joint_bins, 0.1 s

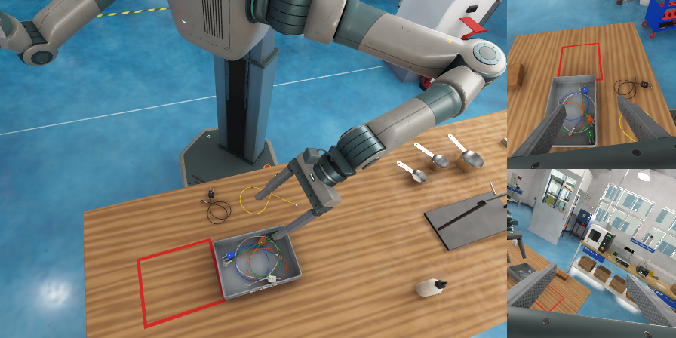R joints 54 27 -8 115 -93 75 -27, 627 -106 473, 39 91 -13, 89 -34 32, 128. L joints 100 102 -111 130 -91 42 -12, 463 434 141, 54 -39 -75, -60 -80 0, 96. Torso joints 739. Camera 734 506 780, -48 -23 -85, -52 85 6

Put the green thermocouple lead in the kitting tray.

128 128 128 128 128 128 128 255 127 134 133 136 128 133 131 255 128
